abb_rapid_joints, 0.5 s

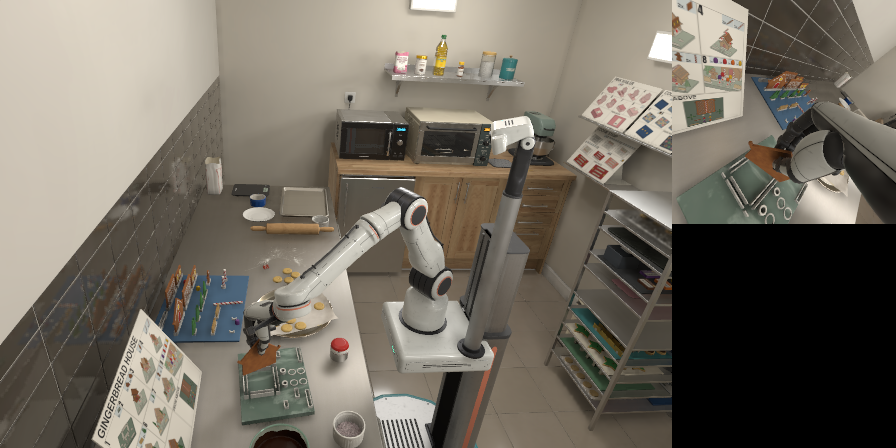R joints -33 25 94 -66 81 86, 627 193 156, 1 -4 -100, 54 -84 4, 1, tips 22 56 177, 33 79 178, 9 77 178, -14 61 79, -31 60 73. Torso joints 581. Base. Camera 566 1207 1100, -12 -88 -46, -99 10 6
MoveAbsJ [-32.6,24.7,94.2,-65.9,81.1,85.7], vmax, fine, tool0;
g_MoveTo 1.3;
Set_thumb [21.8,55.5,177.2];
Set_index [33.1,79.3,177.7];
Set_middle [9.2,77.0,178.0];
Set_ring [-14.3,60.6,79.3];
Set_little [-31.4,59.8,72.5];
Set_torso [580.6];
Set_base [0.0,0.0,0.0];

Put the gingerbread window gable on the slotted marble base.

MoveAbsJ [-30.1,18.6,103.2,-64.2,60.1,79.0], vmax, fine, tool0;
g_MoveTo 0.0;
Set_thumb [22.5,66.6,173.5];
Set_index [32.5,75.2,176.7];
Set_middle [8.6,70.0,174.8];
Set_ring [-14.8,60.3,79.3];
Set_little [-30.7,59.3,72.9];
